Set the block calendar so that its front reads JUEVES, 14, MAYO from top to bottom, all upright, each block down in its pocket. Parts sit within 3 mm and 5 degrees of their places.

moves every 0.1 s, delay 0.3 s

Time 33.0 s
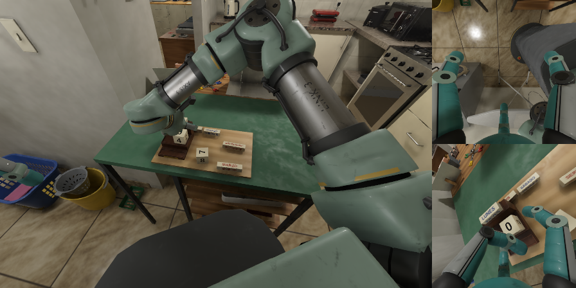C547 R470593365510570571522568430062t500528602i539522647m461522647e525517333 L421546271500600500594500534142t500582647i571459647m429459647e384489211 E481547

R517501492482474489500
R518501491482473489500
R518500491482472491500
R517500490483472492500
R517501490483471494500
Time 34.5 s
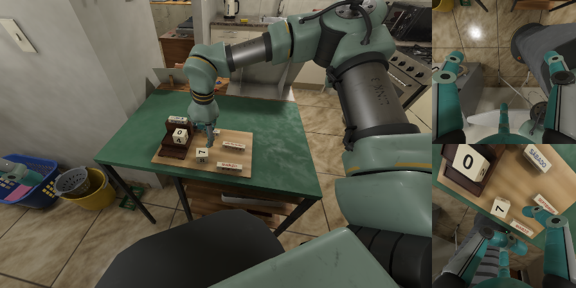C547 R491596352494600506600506495062t500528602i539522647m461522647e561519337 L420546271500600500594500534142t500582647i571459647m429459647e384489210 E481547

hold
hold
Rt500496509i494496500m506497500
Rt500495513
Rt500494513i494497500m506497500
Rt500493512i494497500m506497500
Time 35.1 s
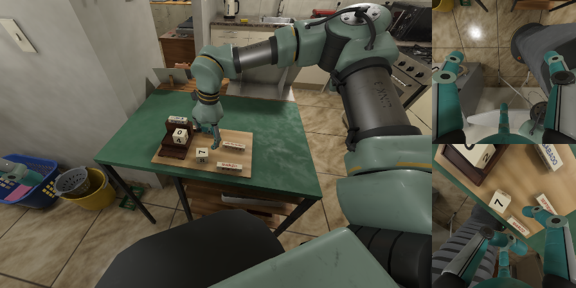C547 R493598350492600499599508507062t500528602i539522647m461522647e565521338 L420546271500600500594500534142t500582647i571459647m429459647e384489211 E481547

Rt500493511
Rt500492511
Rt500491511
Rt500492508
Rt500495502
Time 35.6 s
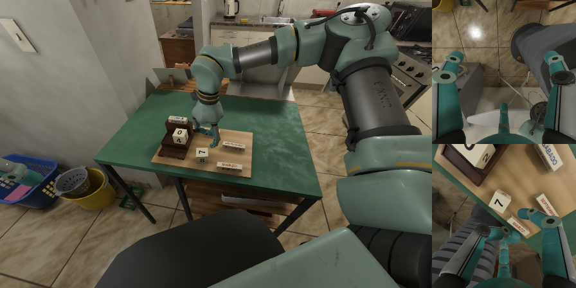C547 R493598350493600499600508506044t500519621i530517647m469518647e564521338 L420546271500600500594500534142t500582647i571459647m429459647e384489211 E481547

Rt500495502
Rt500495502
Rt500495502
Rt500495502
Rt500480510
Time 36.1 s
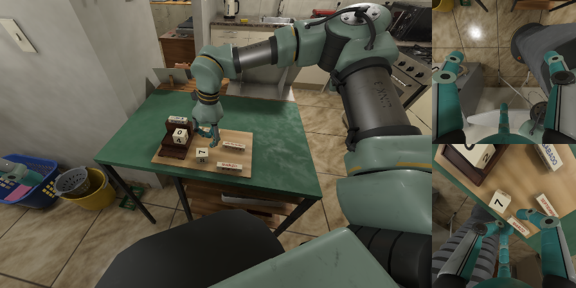C547 R493598350493600499600508506035t500509631i529517647m471517647e564521338 L420546271500600500594500534142t500582647i571459647m429459647e384489211 E481547

R501503500t500479510
R501507500t500478509
R501510500t500479505
R500510499t500478504
R500510499501500500500t500475503
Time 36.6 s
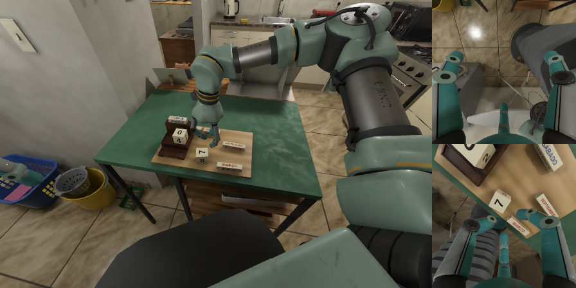C547 R493598350492600499600508506036t500490641i529517647m471517647e564521338 L420546271500600500594500534142t500582647i571459647m429459647e384489211 E481547

R501510499t500472501
R501511499t500477500
R501512499t500486499
R501513499
R501512499500500499500
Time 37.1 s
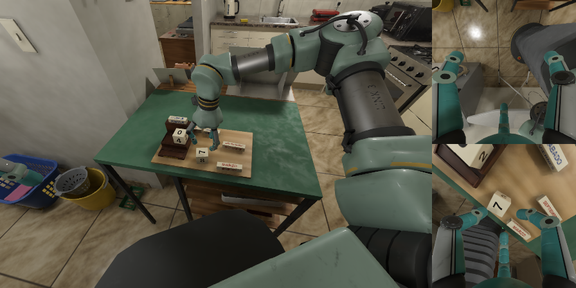C547 R493603350493600500600507507059t500454648i529517647m471517647e564524339 L420546271500600500594500534142t500582647i571459647m429459647e384489211 E481547

R500512499
R500512499
R501511499
R501510500
R501512500
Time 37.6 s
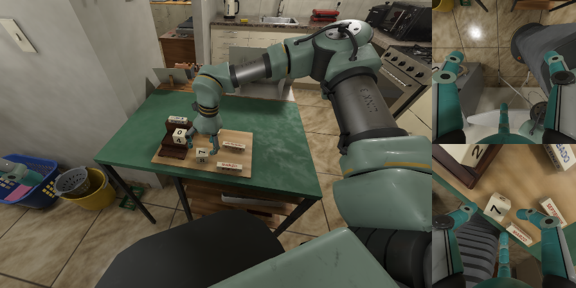C547 R493609350493600500600507507069t500440647i529517647m471517647e563527340 L420546271500600500594500534142t500582647i571459647m429459647e384489210 E481547

R501516500
R501516499
R501514499
R501508499
R501503499
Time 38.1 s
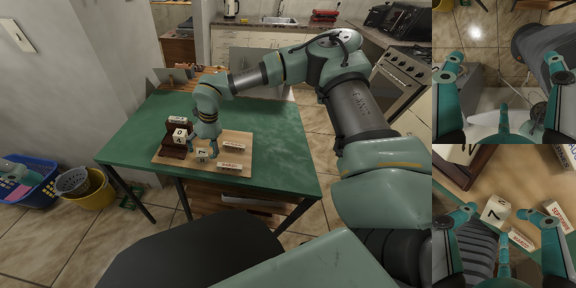C547 R493614351494600500600506506069t500440647i529517647m471517647e562531341 L420546271500600500594500534142t500582647i571459647m429459647e384489211 E481547

hold
hold
Rt500507500i491495502m510494502
Rm509495502
Ri489494501m510494501
Ri487492498m513492498
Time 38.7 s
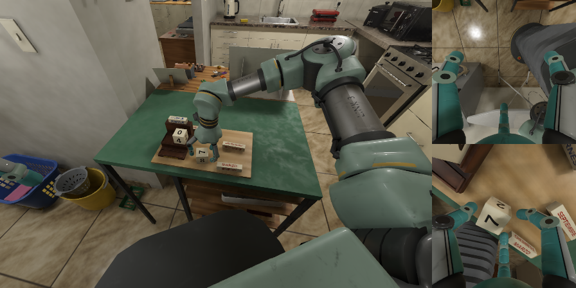C547 R493619350494600500600506506069t500440647i529517647m471517647e561533342 L420546271500600500594500534142t500582647i571459647m429459647e384489211 E481547

Ri489494498m511493498
Ri492495498
Ri495497499m505497499
Rt500501499i495497498m505497498
Rt500503499i495496497m506496497
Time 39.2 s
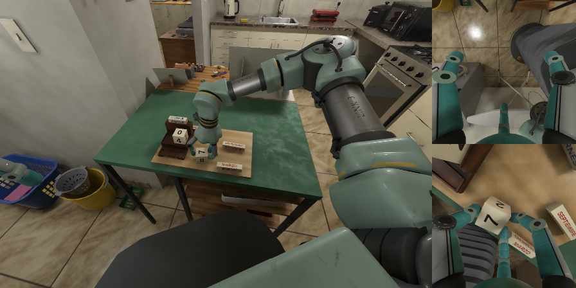C547 R493619350494600500600506506041t500447647i514508648m486508648e561533342 L420546271500600500594500534142t500582647i571459647m429459647e384489211 E481547

Rm505496497
Rt500505499
Rt500507499i500498498m500497498
Rt500508500i502498500m497498500
R501497499
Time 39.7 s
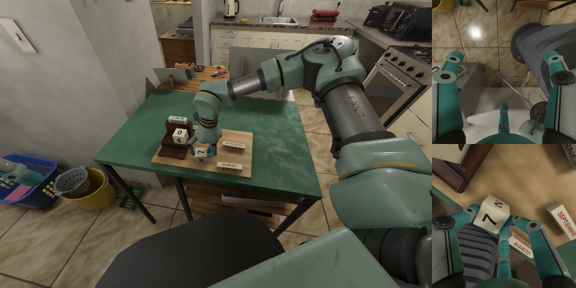C547 R493619351494600500600506506032t500446646i508505646m492505646e561533342 L420546271500600500594500534142t500582647i571459647m429459647e384489210 E481547

R501488499
R500476499500501500500
R495463500501507500500e496475494
R490455500501514499500e490471493
R484448501501522498500
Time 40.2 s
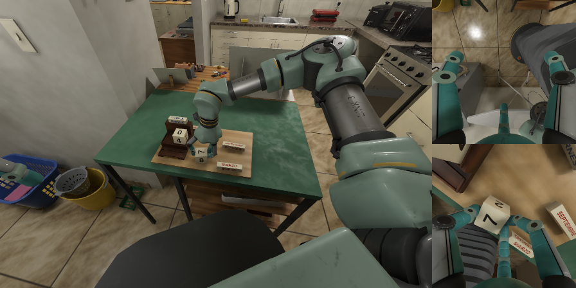C547 R493618350494600500600506506033t500448646i509506646m491506646e562533342 L420546271500600500594500534142t500582647i571459647m429459647e384489210 E481547

R479446501500528497500
R476453501501532497500
R473465502502534498500
R473480502502534498500
R472490503502534498500
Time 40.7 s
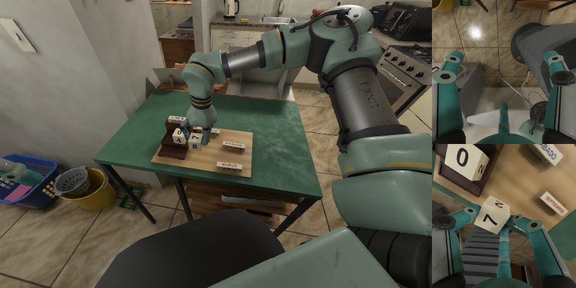C547 R488599351496600502598505483033t500448646i509506646m491506646e557520338 L420546271500600500594500534142t500582647i571459647m429459647e384489211 E481547

R471496503503534498500
R470498504504535499500
R470499505505535499500
R470500505505534500500
R470501506505534500500
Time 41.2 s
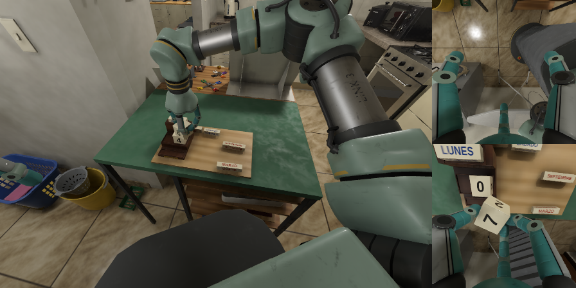C547 R475589353502600506576502435033t500448646i509506646m491506646e542515336 L420546271500600500594500534142t500582647i571459647m429459647e384489211 E481547

R470502506505534500500
R470504507506534500500
R470507508506533501500
R473511508506530501500
R477515509505526501500
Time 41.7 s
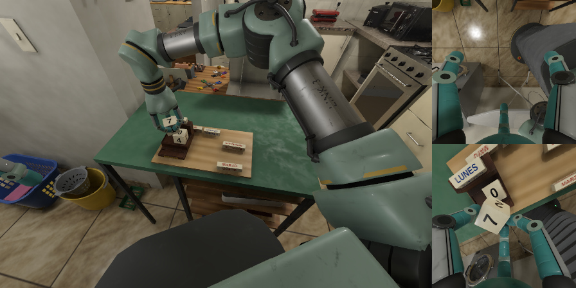C547 R463590355507599510537507407033t500448646i509506646m491506646e524517333 L421546271500600500594500534142t500582647i571459647m429459647e384489211 E481547

R486522509504519501500
R495528511503511501500
R503529510502505501500
R506525509
R505516505
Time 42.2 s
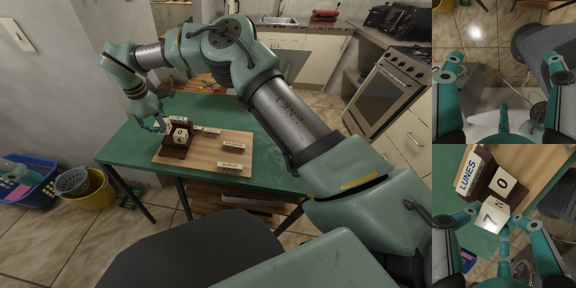C547 R449596360512598514488515402033t500448646i509506646m491506646e508525328 L421546271500600500594500534142t500582647i571459647m429459647e385489211 E481547

hold
hold
hold
hold
hold
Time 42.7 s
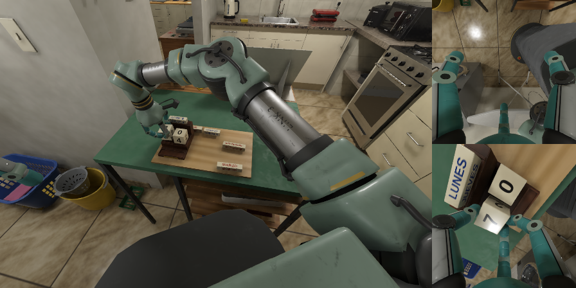C547 R450606363512598514484516403033t500448646i509506646m491506646e507532330 L421546271500600500594500534142t500582647i571459647m429459647e384489210 E481547

hold
R502498499
R503498499
hold
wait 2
R503500500
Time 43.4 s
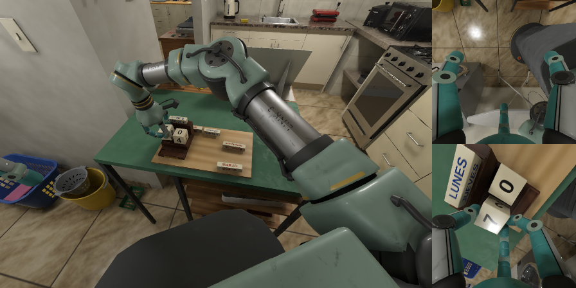C547 R450606363512598515484517403033t500448646i509506646m491506646e508532330 L421546271500600500594500534142t500582647i571459647m429459647e385489211 E481547

R504503501499500499500
R504505501
R503505500
R502503500
R501501499
R500500499500500501500
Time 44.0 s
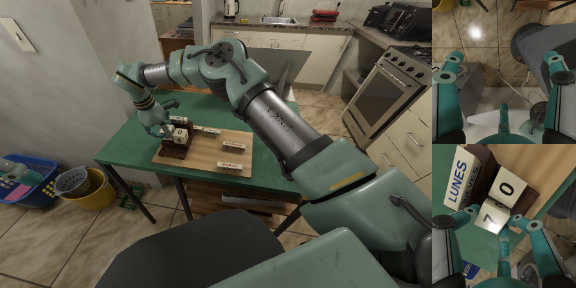C547 R451607364513598514484516403033t500448646i509506646m491506646e507533330 L421546271500600500594500534142t500582647i571459647m429459647e385489211 E481547

R499499499501500503500
R501500498501500506500
R504500497501500508500
R505499497499500508500
R505498499496500506500
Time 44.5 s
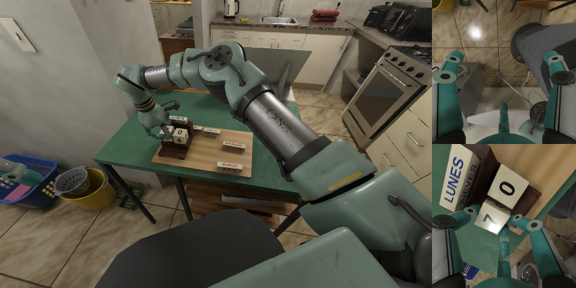C547 R450609364512598514484516403033t500448646i509506646m491506646e508534330 L421546271500600500594500534142t500582647i571459647m429459647e385489211 E481547

R504499501493501504500
R503500502491500502500
R502500502493500501500
R502500501495500501500
R502500500
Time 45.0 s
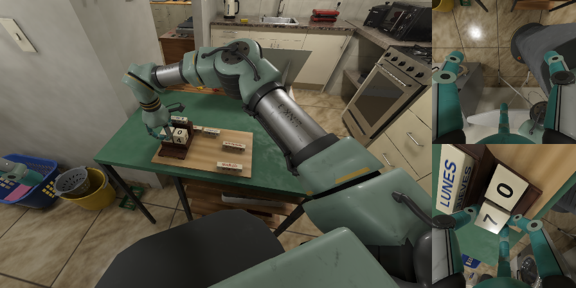C547 R451609364502599510482511402033t500448646i509506646m491506646e515534334 L421546271500600500594500534142t500582647i571459647m429459647e384489211 E481547

R502499500
R502499500501500500500
hold
hold
hold
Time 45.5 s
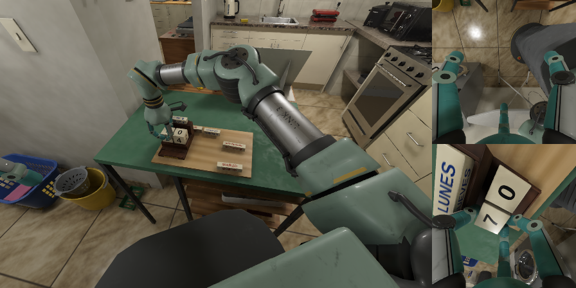C547 R451610364501600503482503402033t500448646i509506646m491506646e515536334 L421546271500600500594500534142t500582647i571459647m429459647e384489210 E481547

Rt500499501i509505499m491505499
hold
Ri509505499m491505499
Ri510506499m490506499
Ri513508501m487507501
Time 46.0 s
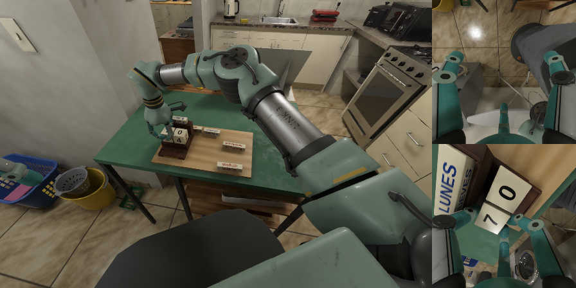C547 R451610365501600504482504402039t500447647i512508645m487508645e514536334 L421546271500600500594500534142t500582647i571459647m429459647e384489211 E481547

Ri511506502
Rt500501499i507503502m494503502
hold
hold
hold
